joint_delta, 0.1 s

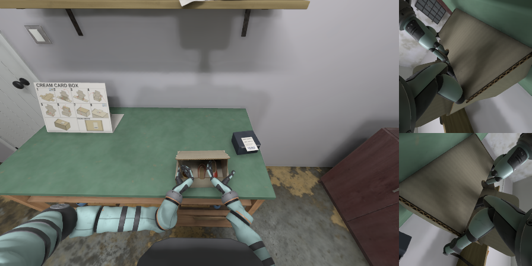R joints -14 -1 -22 98 -24 16 -74, 427 -87 930, 96 -26 4, 25 95 17, 81, tips 15 -17 100, 18 89 104, 3 90 105. L joints 32 35 -86 100 -53 -76 53, 425 76 928, 97 25 3, -25 96 -12, 0, tips 13 -25 104, 17 -35 103, 4 -35 102. Torso joints 354. Base. Head 1 44. Camera 88 2 1487, 70 1 -71, 1 -100 0

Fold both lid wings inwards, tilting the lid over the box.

R477498489525496495497500t501507503i500499500m500500500 L498497500495497498504500t507473489i498515490m500507495 B500500500
